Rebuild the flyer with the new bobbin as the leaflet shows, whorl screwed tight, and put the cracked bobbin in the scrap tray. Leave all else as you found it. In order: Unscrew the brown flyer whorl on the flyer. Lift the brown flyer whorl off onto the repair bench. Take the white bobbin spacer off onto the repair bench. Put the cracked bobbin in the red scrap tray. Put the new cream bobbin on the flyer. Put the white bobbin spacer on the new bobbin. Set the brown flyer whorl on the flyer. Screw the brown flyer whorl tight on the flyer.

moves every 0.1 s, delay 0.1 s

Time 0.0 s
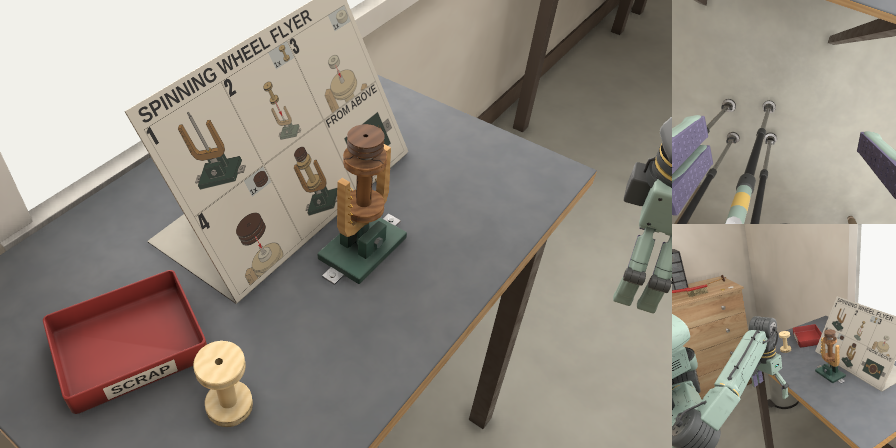C546 R595659381500600500541500591120e677630364

hold
B502497494
B508490480
B514482463
B519476450
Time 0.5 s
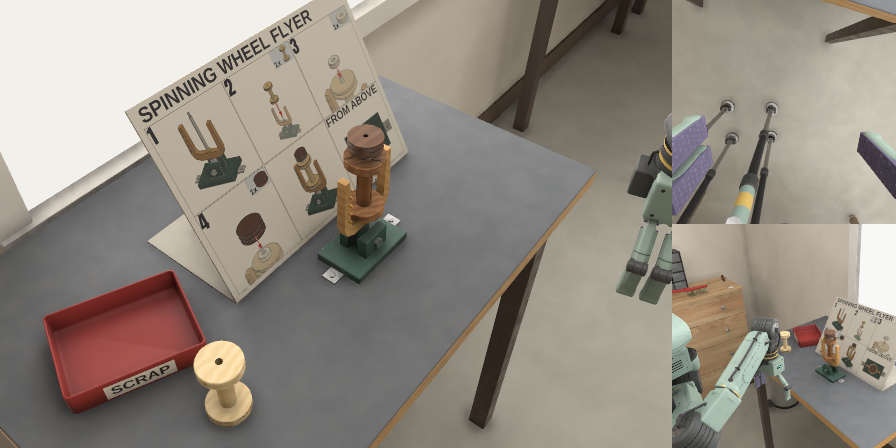C546 R598658386500600500544500590120e679630365

B519475449
B515479459
B508488477
hold
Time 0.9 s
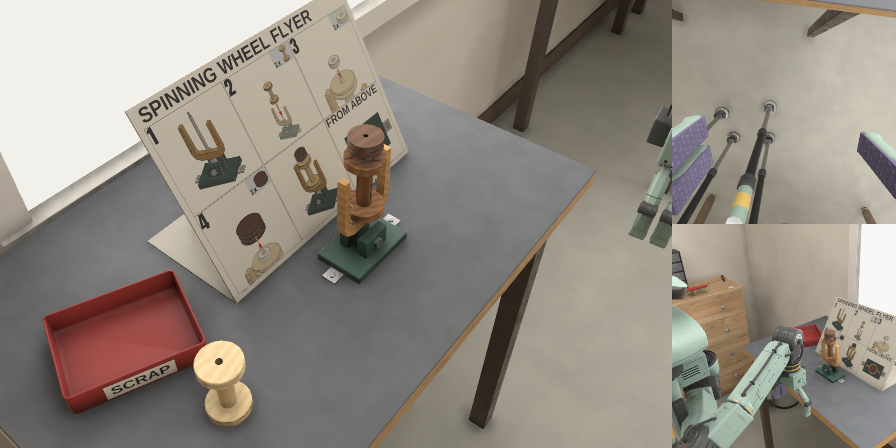C546 R610659406500600500556501583120e688630374

hold
hold
hold
hold
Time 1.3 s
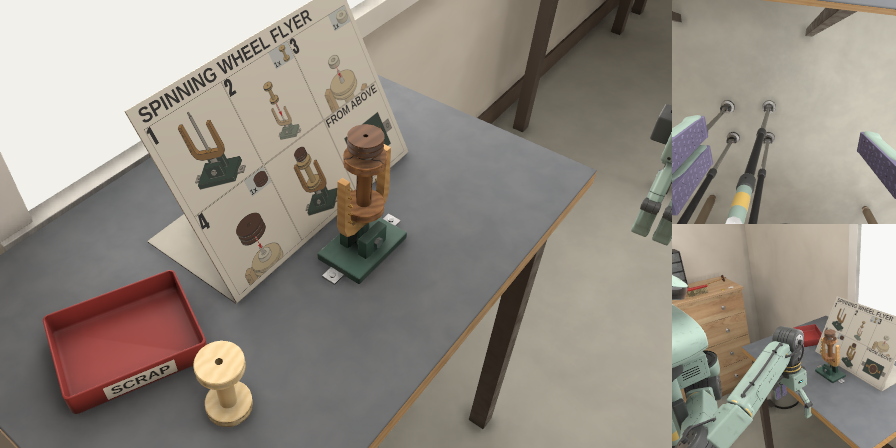C546 R610659406500600500556500583120e688630375

hold
R491495501500504500500e496482499
R481490503499510501500e490466500
R469484504499515501500e481461508
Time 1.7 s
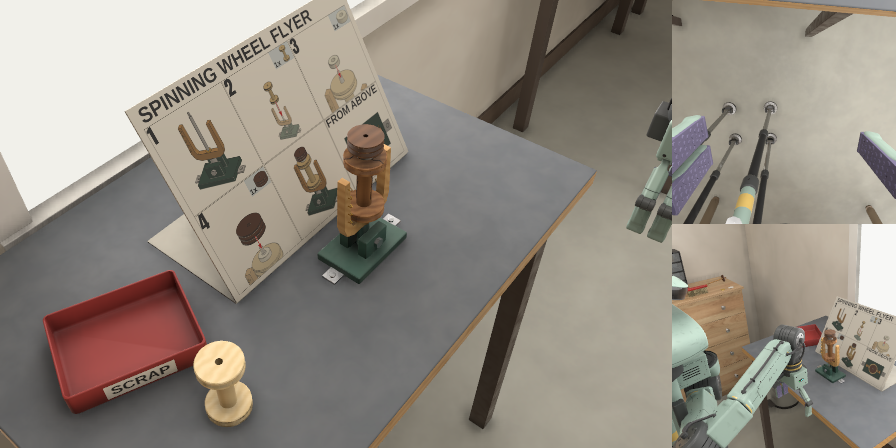C546 R608657406500600500559500581120e688628375

R461479505499519502500e474464515
R456477506499521503500e469475523
R455477506499523503500e466488531
R454476506499523503500e463495535
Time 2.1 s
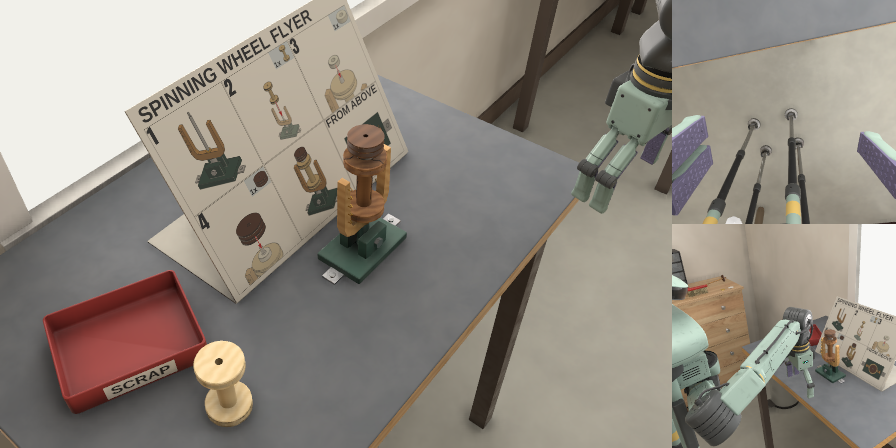C546 R591649409497600498580504561120e677613381

R454476507499523502500e461494532
R455477506499522502500e459497530
R454477506499523503500e456501530
R454479507499523503500e456499525
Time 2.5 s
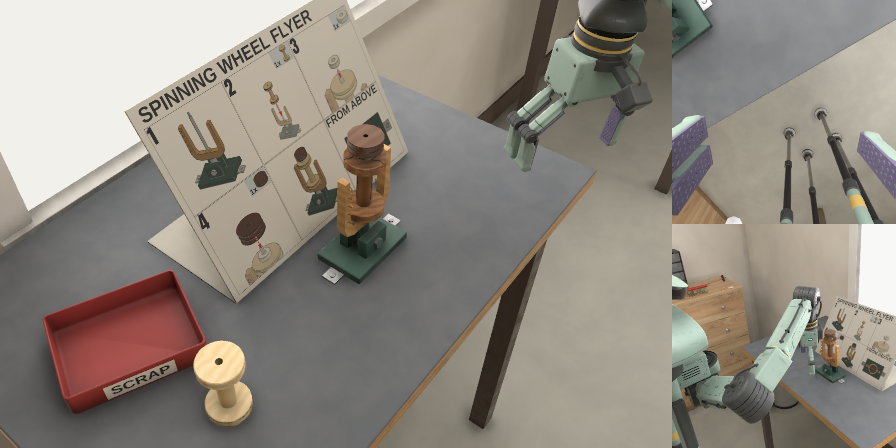C546 R572638411494600498595507530120e660610395

R452480507498523503500e455494519
R451482506498523503500e454493515
R451484506498523503500e456489509
R450487507498523502500
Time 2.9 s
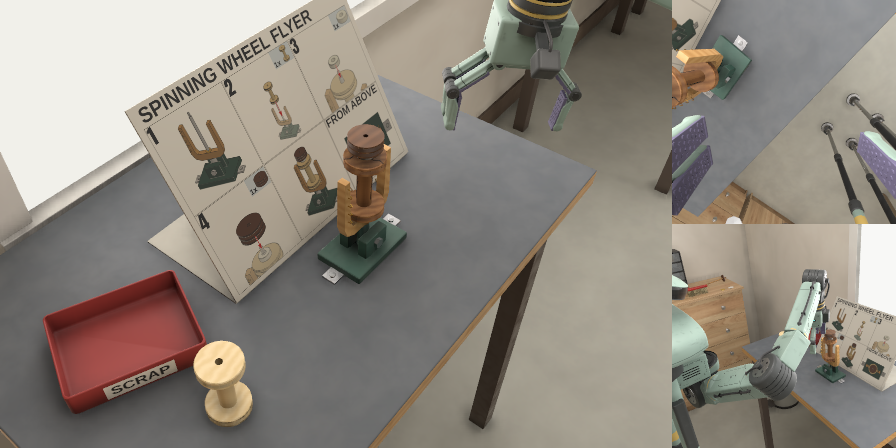C546 R551630414490599497599510496120e641608404

R449489507499523502500
R449492507499523503500e457491502
R450494508498523503500e456500504
R451496508497522503500
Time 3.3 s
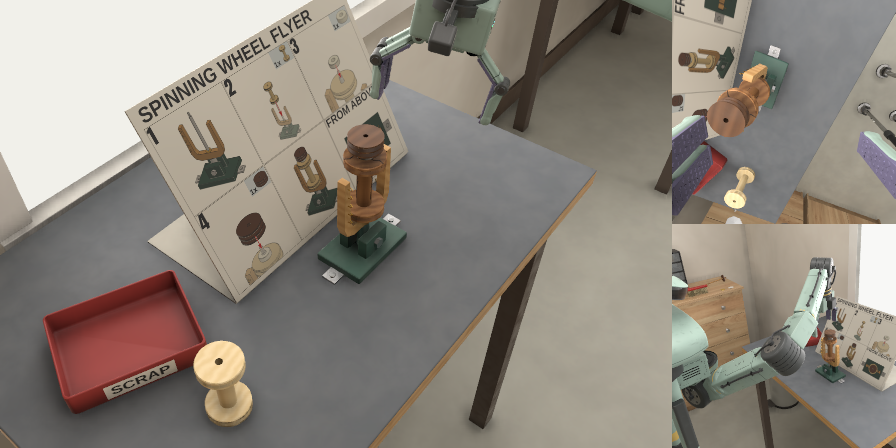C546 R530625417486599498592512462120e621603405

R456499507498520503500
R465499505499516503500e470502499
R477500504500510502500e478508502
R489501503500505501500e488507502
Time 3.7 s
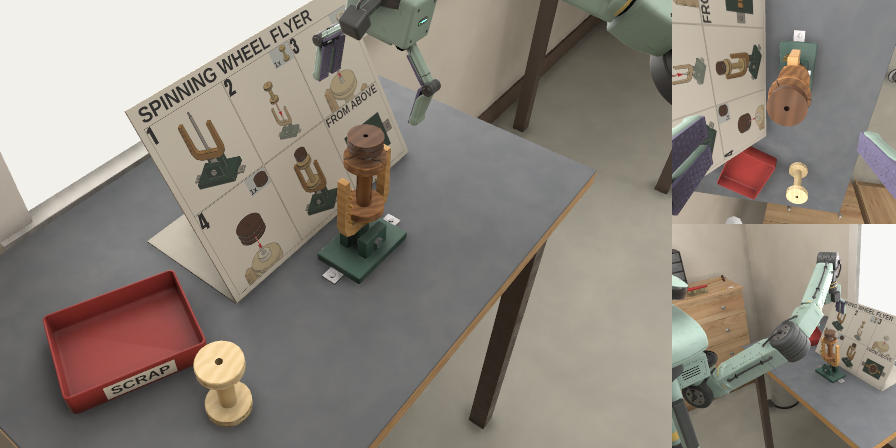C546 R513624419483599498578512439120e604603405

hold
R500500500
hold
R500501500500500500460
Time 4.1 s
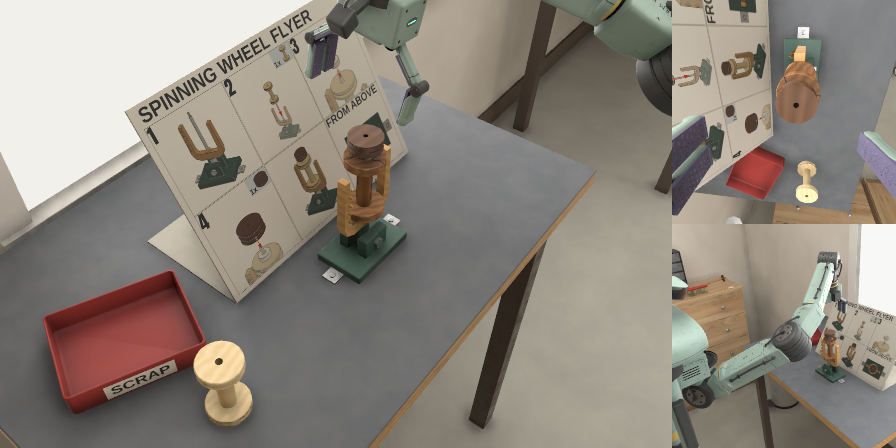C546 R511625420483599499577513437120e601605405

R500502500500503499460
R501504500500507498460
R502507500499511496460
R503510500499514494460
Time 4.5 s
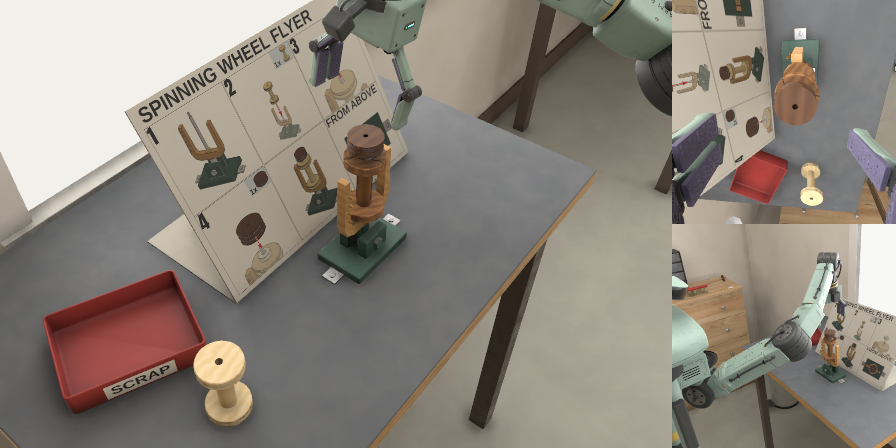C546 R511626420485599500572511432103e601604405

R503511500499516494467
R503511499499517494500
R503512499499517494500
R502513500499515494500
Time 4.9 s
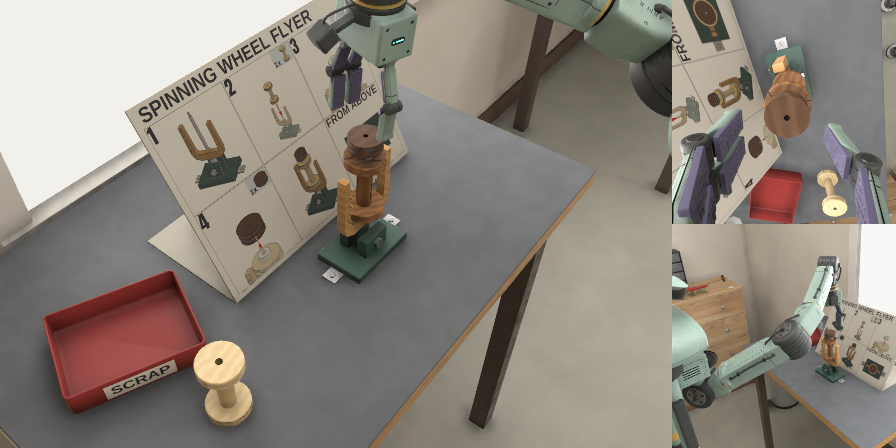C546 R513631420494600501555504417067e599604404

R502515500499511496500e498500500
R501516500499507497500e501501501
R501516500500504498500
R500514500
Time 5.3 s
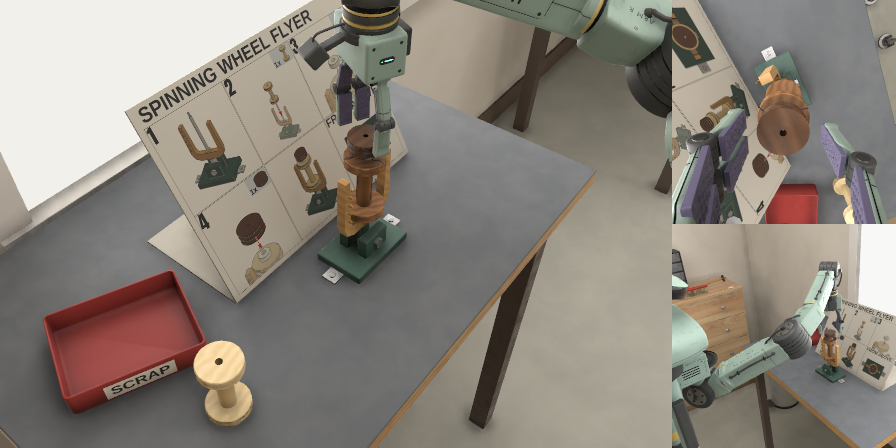C546 R513637420500600500542500409066e598604404

R500509500
hold
hold
R500500500500500501460
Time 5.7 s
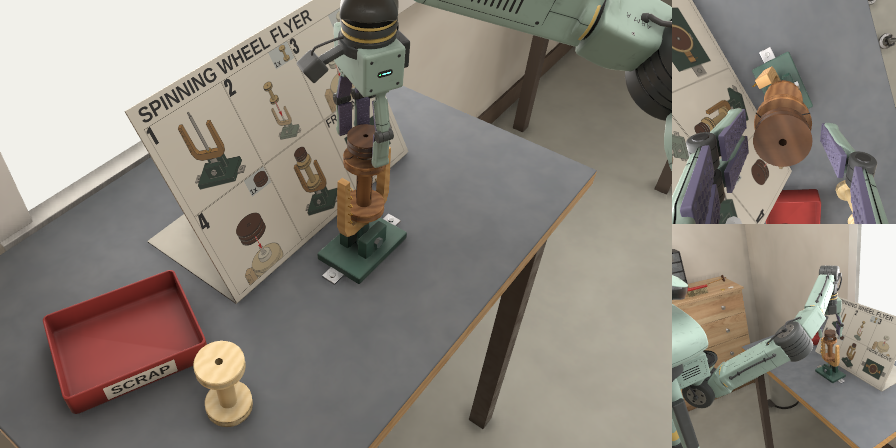C546 R513640420500600500542500409066e598606405

R500500500500500500460
R500500500500500500460
R500500500500500500460
R500500500500500500460
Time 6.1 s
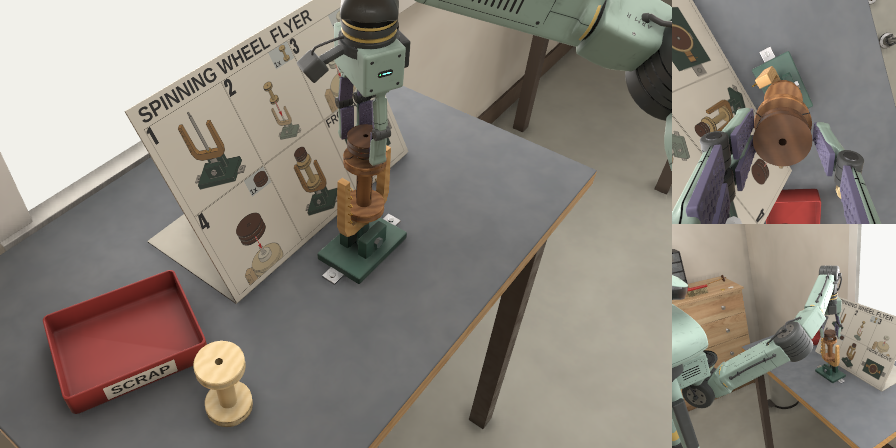C546 R513640420500600500542500409048e598606406

R501500500500500500460
R500500500500500500490
R500500500500500500490
R500500500500500500490
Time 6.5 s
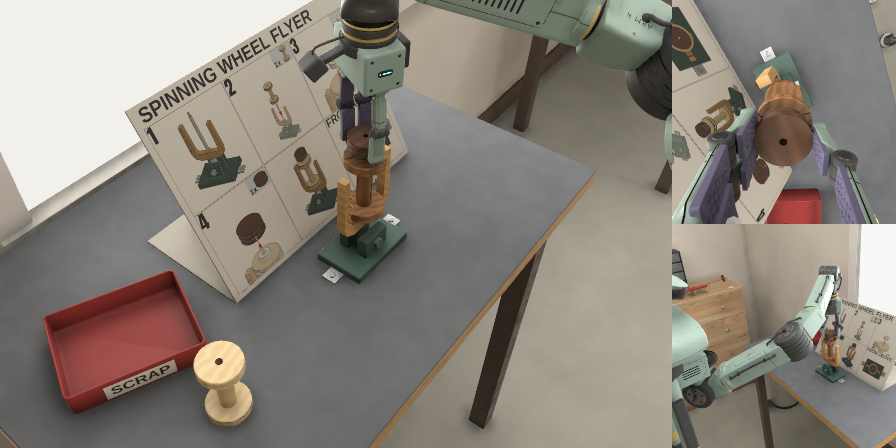C546 R513640420500600500541500409046e598606406

hold
hold
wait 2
R500500500500488500500
R500500500500475500500
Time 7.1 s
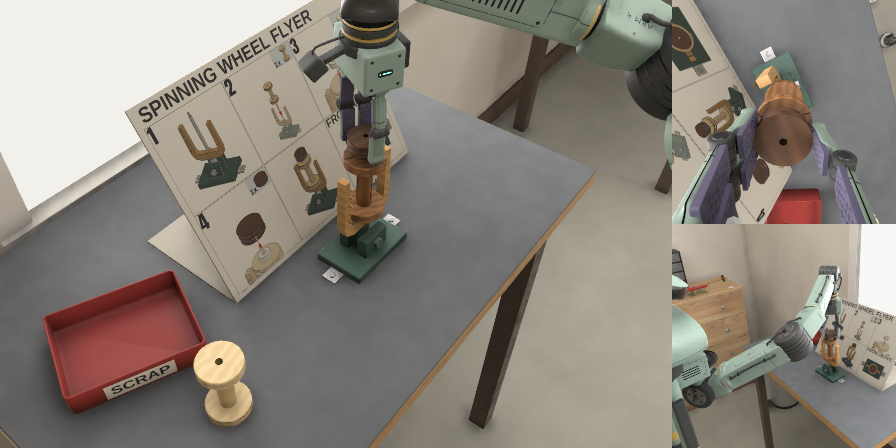C546 R513640420500600500543500410045e598606406

R500500500500461500500e498507503
R500500500500451500500
R500500500500446500500e496510504
R500499500500445500500
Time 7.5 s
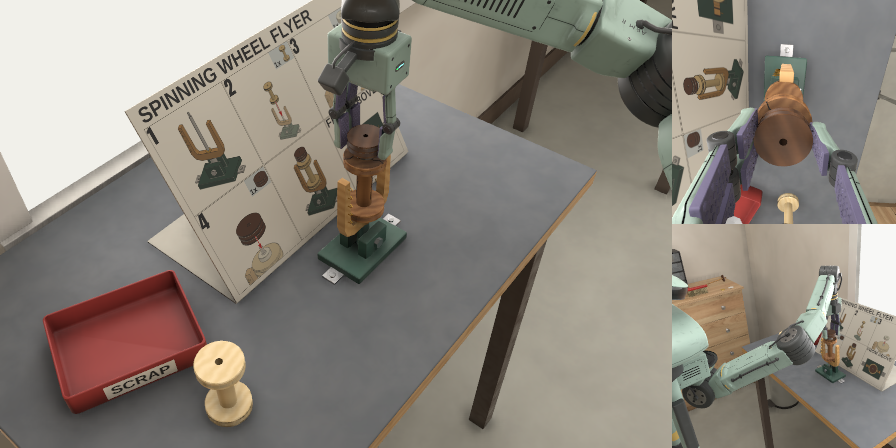C546 R513640420500600500586500450045e598609407

R500499499500444500500e496510504
R500499499500445499500
R500499499500445500500e497507502
R500499499500444500500
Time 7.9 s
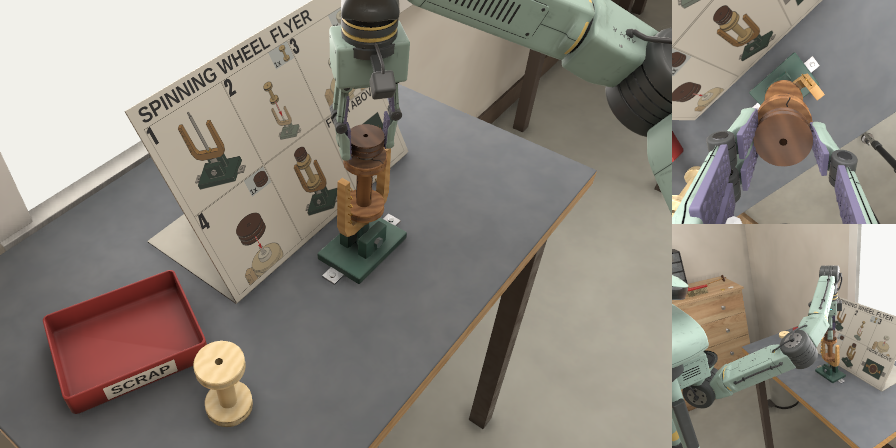C546 R513640420500600500596500527045e596614409

R500499499500444499500e500499499
R501499499500446499500e502494498
R501499499500445500500
R501499499500445499500e497505501
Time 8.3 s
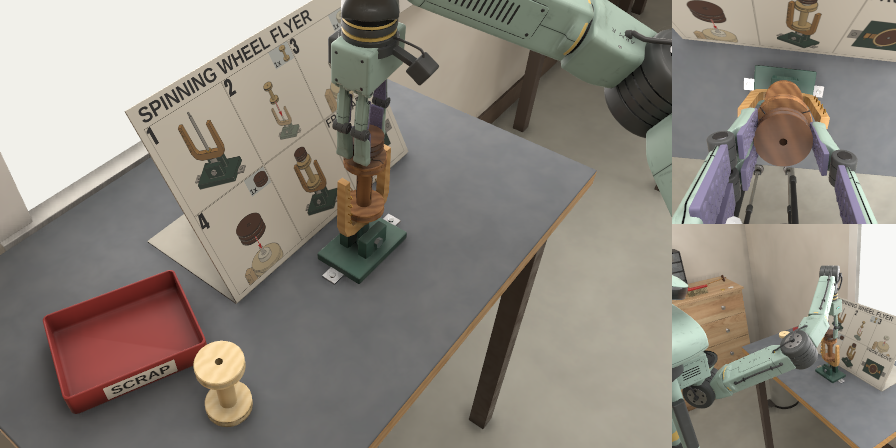C546 R513640420499600500546500589045e596614409

R501499499500446499500e500496498
R501499499500446500500e502496499
R501499499500444500500e501500500
R501499499501444500500e500499500
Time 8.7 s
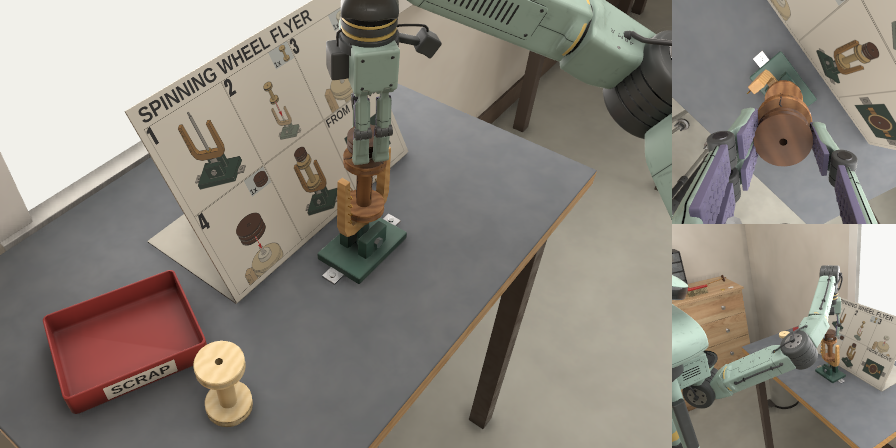C546 R513640420500600500468500595045e595614409

R501499499501446500500e501496499
R501499499501446500500
R501499500501446500500e499504501
R501499500500445500500e502496499
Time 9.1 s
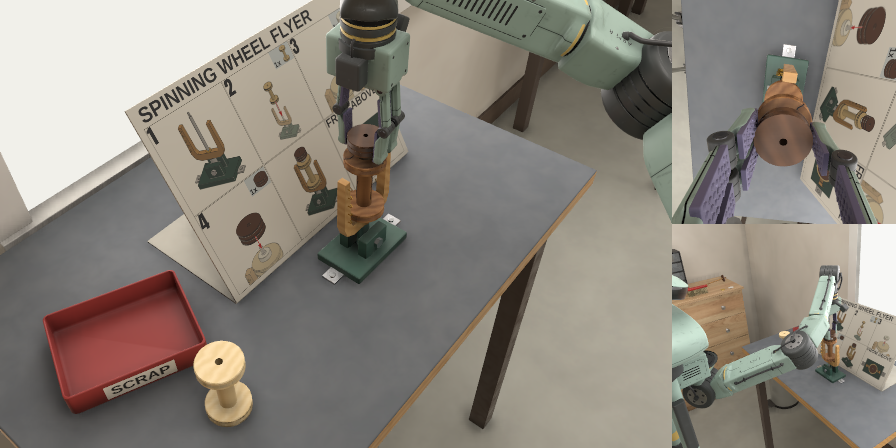C546 R513640420500600500410500543045e595615409

R501499500500445500500e504494498
R501499500501445500500
R501499500500445500500e499504501
R501499500500446500500e502496499
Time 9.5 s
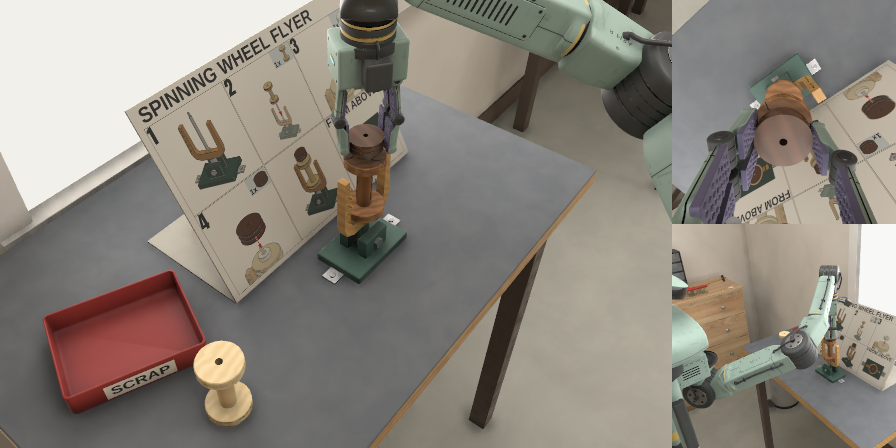C546 R513640420500600500406500465045e595615409

R501499500500445500500e501497499
R501499500500448500500
R500499500500468500500
R500499500500488500500
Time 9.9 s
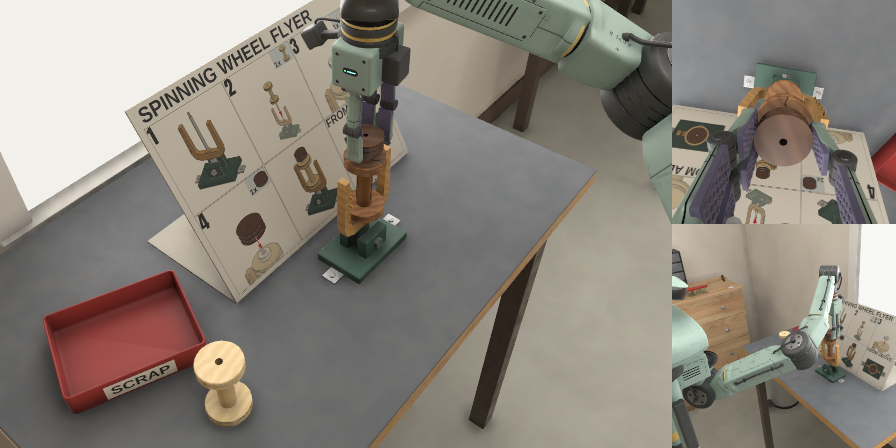C546 R513640420500600500456500410045e595615409

R500499500500498500500
hold
hold
R500499500500500500512
hold
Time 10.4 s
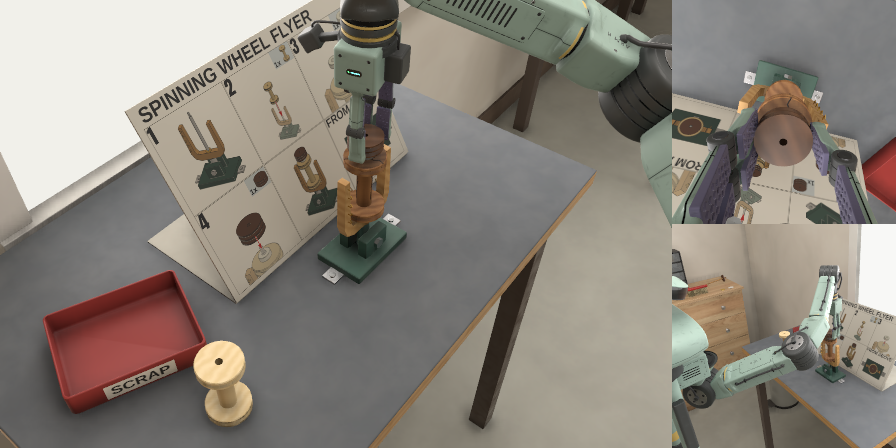C546 R513640420500600500460500408045e595616409

hold
hold
R500500500500504500500e502496499
R500500500500523500500e503494498
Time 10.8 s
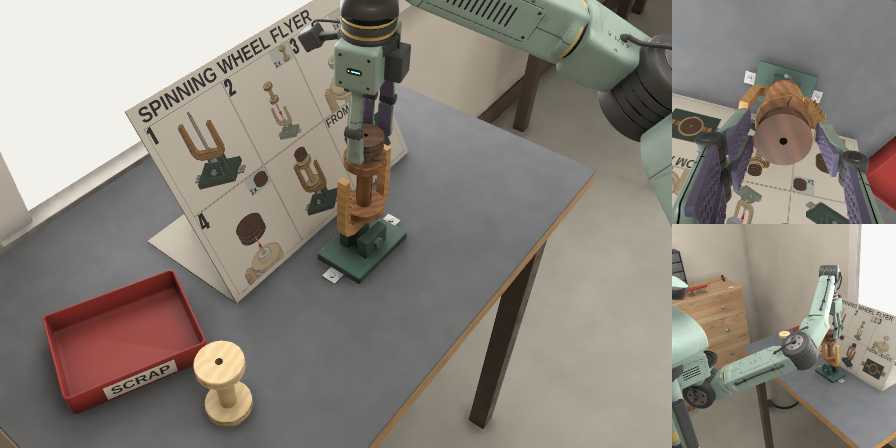C546 R513640420500600500460500408058e594616409

R501500500500544500500
R500501500500554500500e504491497
R500500500500556500500
R500499500500556500500e504490496
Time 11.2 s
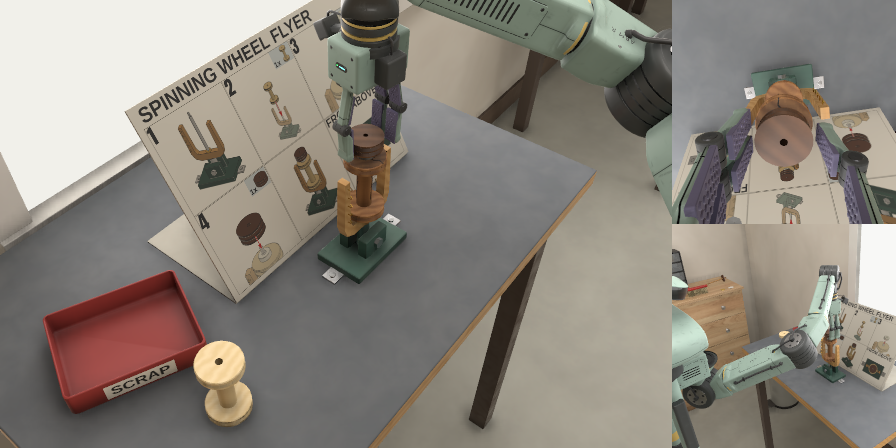C546 R513640420500600500419500441058e596613408

R500500501500557500500
R500500501500556500500e504488495
R500500500500555500500
R500499500500556500500e505488494
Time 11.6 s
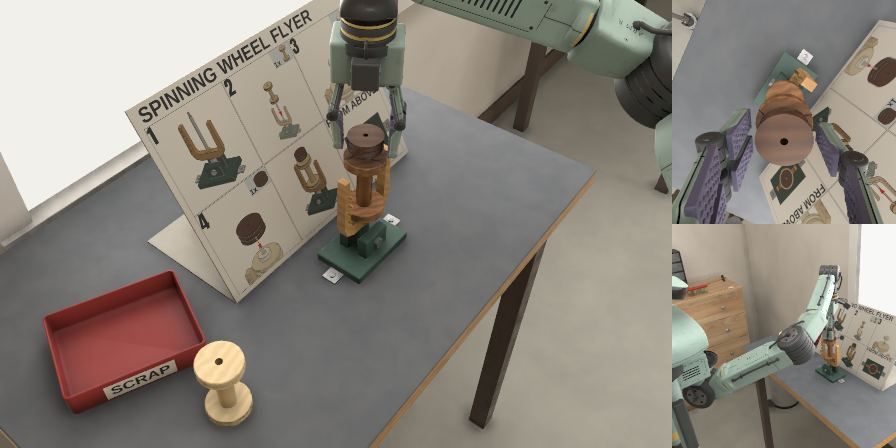C546 R513640420500600500402500520058e597609407

R500500500500556500500
R500500500500556500500
R500500500500556500500e501499500
R500500500501556500500
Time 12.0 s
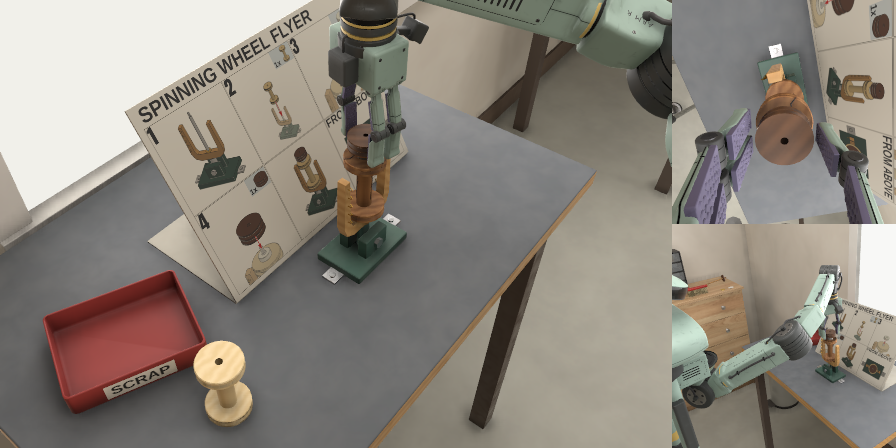C546 R513640420500600500448500586058e598605405

R500500500500556500500e500503501
R500500500500557500500
R500500500500557500500e500501500
R500500500500556500500
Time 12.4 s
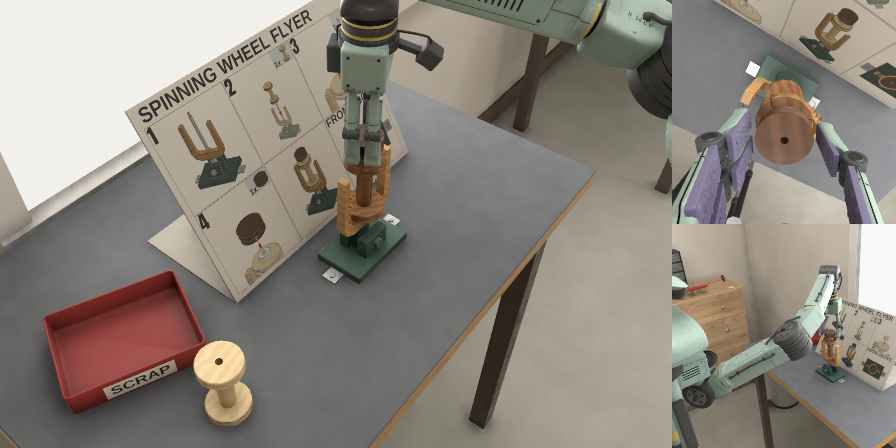C546 R513640420500600500528500596058e598605405

R500500500500556500500e501499500
R500500500500556500500e500503502
R500500500500555500500
R500500500500555500500e499503501
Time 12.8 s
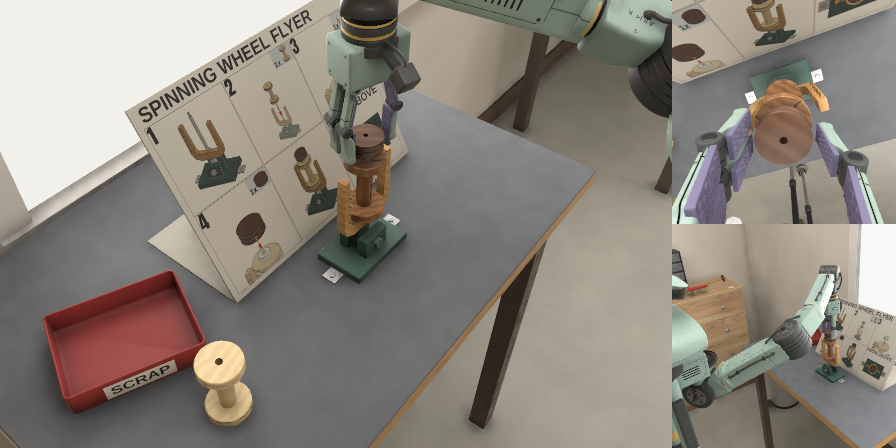C546 R513640420500600500590500544058e598605405

R500500500500557500500
R500500500500556500500
R500500500500552500500e501500500
R500500500500533500500
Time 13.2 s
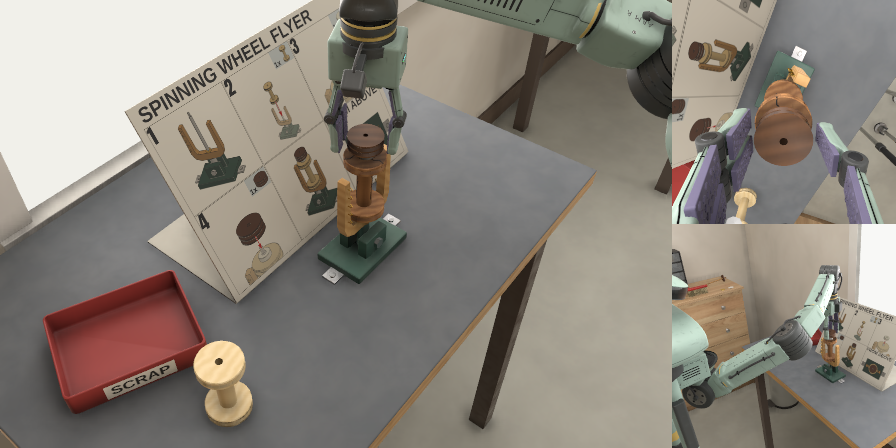C546 R513640420500600500594500465058e598604405

R500501500500512500500
hold
R500499500500500500483
hold
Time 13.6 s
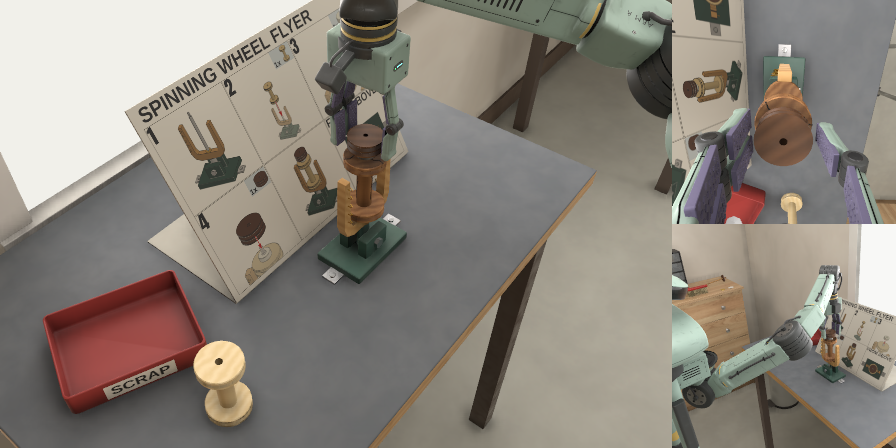C546 R513640420500600500579500439058e598605405

R500500500
hold
hold
hold
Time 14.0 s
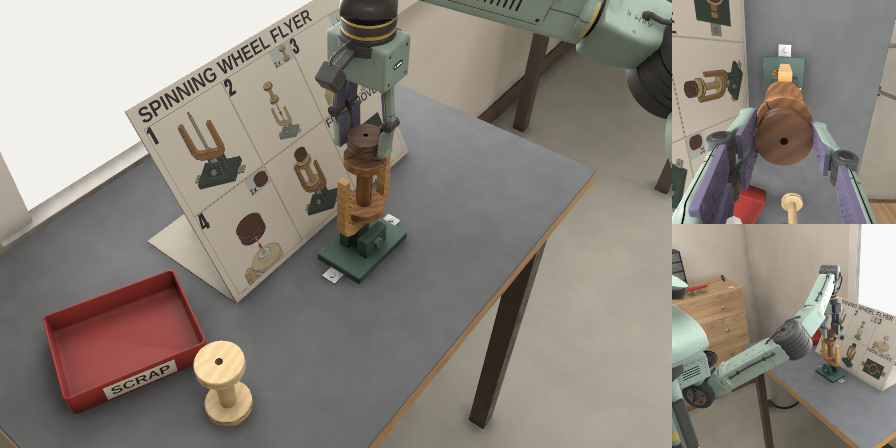C546 R513640420500600500579500439047e598605405

R500500499500496500492
R500500499500476500500
R500500499500455500500
R500500499500445500500e497513506
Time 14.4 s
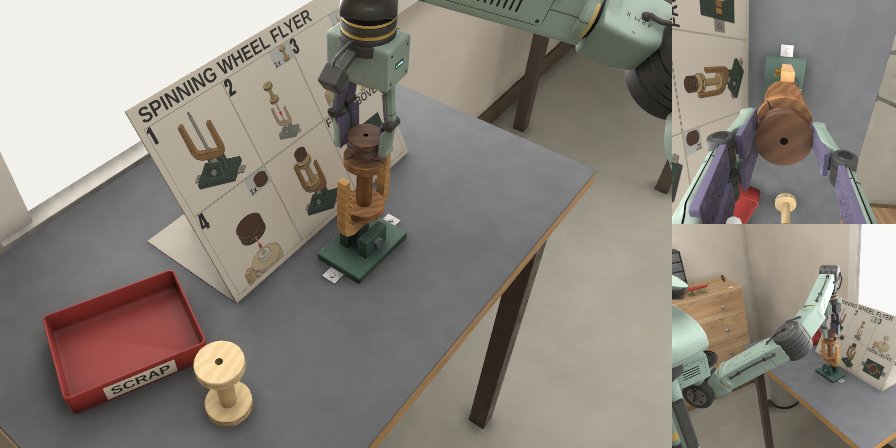C546 R513640420500600500587500450046e598606405

R500500499500444500500
R500500500499442500500e498510504
R500500500499443500500
R501500499500443500500e497510504
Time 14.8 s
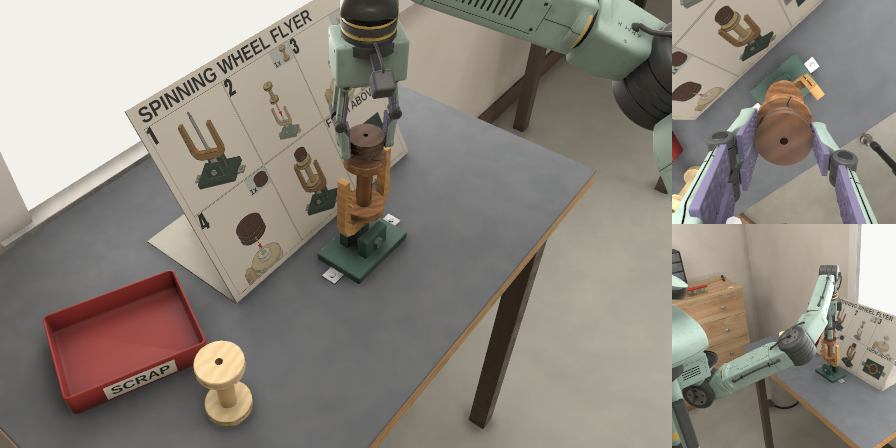C546 R513640420500600500596500529046e596611408

R501500499500443500500
R501500499500442500500e497508503
R500500500500444499500e501499499
R500500500500445499500e501495498
